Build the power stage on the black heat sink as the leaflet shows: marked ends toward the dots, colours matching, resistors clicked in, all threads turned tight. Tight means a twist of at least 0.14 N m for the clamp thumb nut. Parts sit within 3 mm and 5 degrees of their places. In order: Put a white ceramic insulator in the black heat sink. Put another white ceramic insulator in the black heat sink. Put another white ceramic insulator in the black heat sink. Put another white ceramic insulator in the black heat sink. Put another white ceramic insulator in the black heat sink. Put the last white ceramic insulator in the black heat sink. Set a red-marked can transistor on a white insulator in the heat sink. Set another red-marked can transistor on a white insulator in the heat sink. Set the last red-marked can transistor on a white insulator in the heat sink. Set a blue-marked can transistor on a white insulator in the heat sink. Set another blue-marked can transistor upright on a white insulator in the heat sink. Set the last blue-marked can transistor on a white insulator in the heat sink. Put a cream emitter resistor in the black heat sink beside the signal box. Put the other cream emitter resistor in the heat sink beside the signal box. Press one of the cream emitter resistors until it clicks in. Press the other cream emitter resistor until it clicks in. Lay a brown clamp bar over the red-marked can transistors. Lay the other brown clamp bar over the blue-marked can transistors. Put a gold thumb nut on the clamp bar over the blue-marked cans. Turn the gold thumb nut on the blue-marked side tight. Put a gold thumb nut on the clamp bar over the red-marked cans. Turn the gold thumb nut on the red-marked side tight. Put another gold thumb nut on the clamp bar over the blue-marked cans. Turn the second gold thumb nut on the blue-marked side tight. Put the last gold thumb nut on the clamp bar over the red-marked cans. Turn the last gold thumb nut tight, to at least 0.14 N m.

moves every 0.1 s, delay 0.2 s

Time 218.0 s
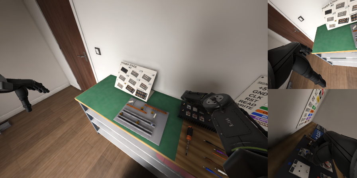C541 R635646357539592505581468450012t514522604i513556605m506536556r492534551l482532546e588571305 L406563311500600500513500401081t513510603i518411604m503410605r489410602l476412586e371543227

R500496498t500503500l500500502
R500491498m500500504r500500502
R500485499500498501500t500503500r500500502
R501481499499496502500
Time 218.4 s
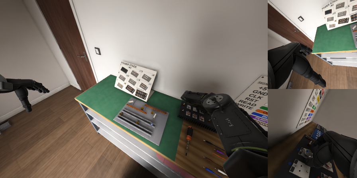C541 R635646357539592505581468450020t512516604i513560605m505536561r492534553l482532549e589570305 L406563311500600500513500401081t513510603i518411604m503410605r489410602l476412586e371543226

R501482499498491504500
R501487498497486506500
R500493498496482507500
R500497499495479508500
